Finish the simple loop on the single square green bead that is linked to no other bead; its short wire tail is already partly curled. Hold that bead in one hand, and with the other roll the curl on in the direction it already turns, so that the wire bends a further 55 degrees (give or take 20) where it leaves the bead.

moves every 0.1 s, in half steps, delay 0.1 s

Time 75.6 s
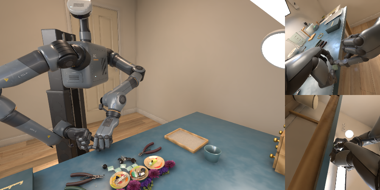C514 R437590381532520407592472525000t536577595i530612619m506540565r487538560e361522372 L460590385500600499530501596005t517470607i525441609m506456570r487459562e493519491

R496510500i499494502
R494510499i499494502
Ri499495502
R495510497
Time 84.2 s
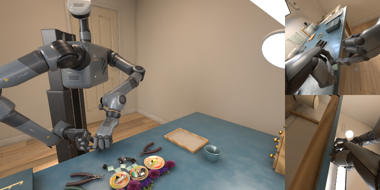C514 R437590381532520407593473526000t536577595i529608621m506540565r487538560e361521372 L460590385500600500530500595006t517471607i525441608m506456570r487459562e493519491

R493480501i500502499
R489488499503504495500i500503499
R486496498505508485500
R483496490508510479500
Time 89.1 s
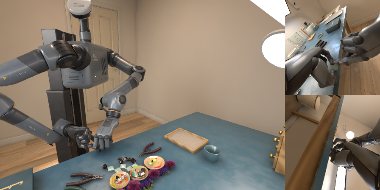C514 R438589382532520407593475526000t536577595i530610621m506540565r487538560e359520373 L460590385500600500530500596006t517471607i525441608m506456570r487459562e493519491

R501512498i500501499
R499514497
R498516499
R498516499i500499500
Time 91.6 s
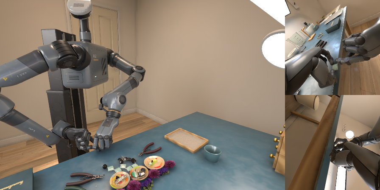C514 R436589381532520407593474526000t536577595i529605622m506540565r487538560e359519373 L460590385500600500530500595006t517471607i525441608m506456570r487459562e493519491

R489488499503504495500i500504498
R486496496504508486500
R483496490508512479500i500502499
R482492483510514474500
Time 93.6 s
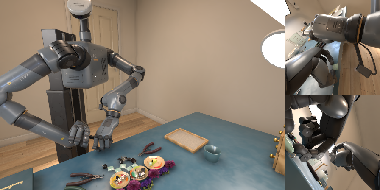C514 R445574358512532406539412475000t536577595i529610620m506540565r487538560e361531380 L460590385500600500530500596006t517471607i525441608m506456570r487459562e493519491

hold
hold
R493492497 L502504501
R486484491 L502498501
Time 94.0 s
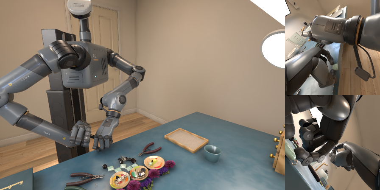C514 R445573358512533406539412474000t536577595i529610620m506540565r487538560e361530380 L460590385500600500530500596006t517471607i525441609m506456570r487459562e493519491

R480476486 L502494501500498500500t501494498i500503500
R476470484 L503490499500494500500
R474468481498500499500 L502490496500486500500
R472468476 L503494495500476500500i500505497m500500499
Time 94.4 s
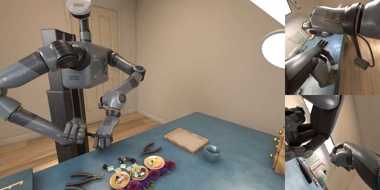C514 R441568355512533406539412474000t536577595i529610620m506540565r487538560e358525378 L460589385500600500526500596005t517469607i525440611m506456570r487459562e493519492

R473468472 L503496493500470500500i500506496
R476470471 L502498492498466499500
R478474472 L502498492498464499500t501494497i499507495m500500498r500500499e483526499
R479478475 L503500493500464500500e483520494
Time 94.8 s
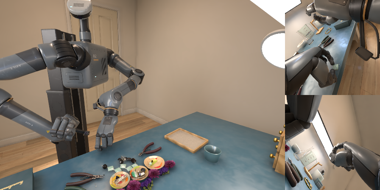C514 R435561348513533406539412474000t536577595i529610620m506540565r487538560e354511375 L461588383500600500500500600005t517469607i525440610m506456569r487459562e490526493

R482482476 L503502493500464500500t501493497i499508495m500500498r500499498e487510490
R485486480e504468482 L502502492500464500500t502492497i499509495m500500498r500499498e490502484
R490488484e518470466 L503504493501468498500t502495498i500507496m500500497r500499497e487504485
R493492488e528472460 L503506495500472500500t502496499i500506497e485510489
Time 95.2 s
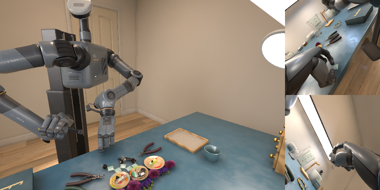C514 R431557344513533406539411474000t536577595i529610620m506540565r487538560e355504370 L461588382500600500474500597005t517469607i525440610m506456566r487458559e487527490

R493494490e529476463 L502508496500480500500m500499498r500499498
R494494493e524482472 L499506497500488500500t501496499
Re512494488 L500506500m500499499
L500506500
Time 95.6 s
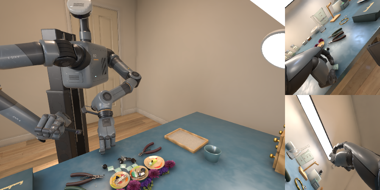C514 R430556342513533406539411474000t536577595i529610620m506540565r487538560e359500365 L461590381499600500464500593005t517469607i525440610m506455564r486457557e485529489

hold
L500504500
Lt501494498i499507496r500500499
L499504502501500498500t501493498i499508496
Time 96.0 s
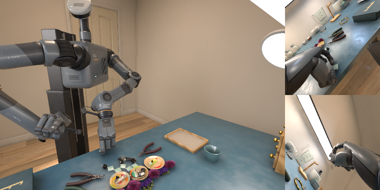C514 R430556342512533406539411474000t536577595i529610620m506540565r487538560e360500365 L461590381499600500464500593006t517470607i525441610m506455564r486457557e485529489

Lt501492497i499509495
Lt501491497
L502504501500500500500t502490496i499511493
hold
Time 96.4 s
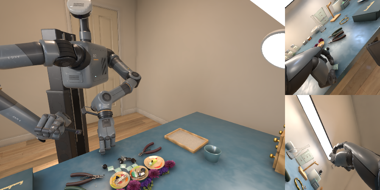C514 R430556342512533406539411474000t536577595i529610620m506540565r487538560e360500365 L461590381500600500464500593005t517469607i525441610m506455564r486457556e485529489

hold
R499498502
hold
hold
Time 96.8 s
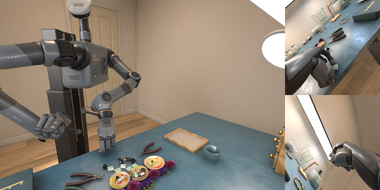C514 R430556342512533406539411474000t536577595i529610620m506540565r487538560e359499365 L461590381500600500464500593005t517469607i525441609m506455564r486457556e485529489

hold
Lt501495498i499506497
Lt500499500i500501500
Lt500501500i500499500
L499502502t500502500i500498500
Lt500503500i500497500
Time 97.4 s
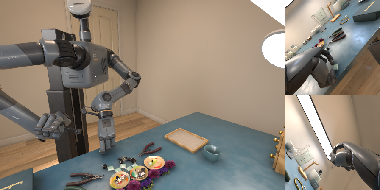C514 R430556342512533406539411474000t536577595i529610620m506540565r487538560e360499365 L462590381500600500464500593006t517470607i525440609m506455564r486457556e485529489

L500502500t500504501i500496500
Lt500508501i501490500m500501504r500502504
Lt501509500i502486499m500502507r500503506
Li501486499m500502507r500502507
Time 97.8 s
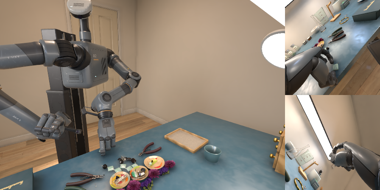C514 R430556342512533406539411474000t536577595i529610620m506540565r487538560e360499365 L462591381500600500464500593019t517478607i526430609m506456567r487459560e485529489

Lm500500506r500501506
Li500499500m500499504r500500504
Lt500500501i500503501m500499503r500500503
Lm500500502
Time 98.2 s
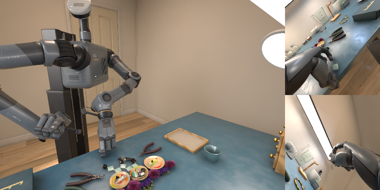C514 R430556342512533406539411474000t536577595i529610620m506540565r487538560e360499365 L462591381500600500464500593025t517482607i527424609m506456574r487460566e485529489

hold
Li500502500
hold
L500496500
L500492500
L500482500e509488500
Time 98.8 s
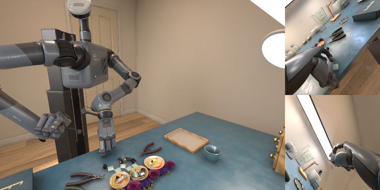C514 R430556342512533406539411474000t536577595i529610620m506540565r487538560e360499365 L461590381500600500464500593023t517481608i526427609m506456575r487460567e485529489

L502470501i500499500e518470495
L502456505498500499500e525460498
L501442512495500497500e533450505
L501436522488500497500e539454520
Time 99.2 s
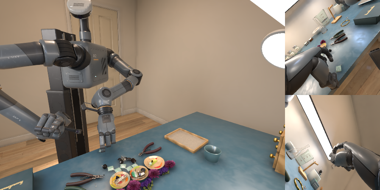C514 R430556342512533406539411474000t536577595i529610620m506540565r487538560e359499365 L462584382500600499464501593024t517481608i526426609m506456575r487460567e488524488

L504438535481500493500e538474542
L505442542476500491500e531494556
L503444546474500490500e526502563
L503452541477500492500
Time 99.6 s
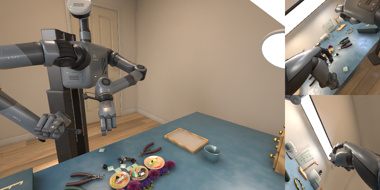C514 R430556342512533406539411474000t536577595i529610620m506540565r487538560e360499365 L462571388506599486465515592024t517481608i526426609m506456575r487460567e496518496

L503462530483500494500
L502478519488500497500
hold
hold
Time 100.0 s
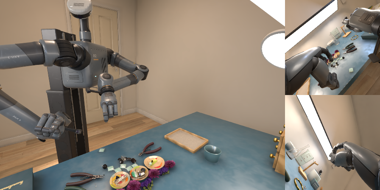C514 R430556342512533406539411474000t536577595i529610620m506540565r487538560e360499365 L463562394510596473465529589024t517481608i526426609m506456575r487460567e499519506

L500500500
hold
hold
hold
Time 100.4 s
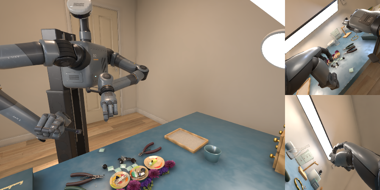C514 R430556342512533406539411474000t536577595i529610620m506540565r487538560e360499365 L463562394510595472466530589024t517481608i526426609m506456575r487460567e499519506

hold
hold
hold
hold
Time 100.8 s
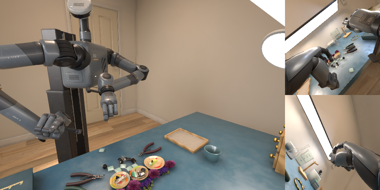C514 R430556342512533406539411474000t536577595i529610620m506540565r487538560e360499365 L463562394510596472466530589024t517481608i526426609m506456575r487460567e499519506

done
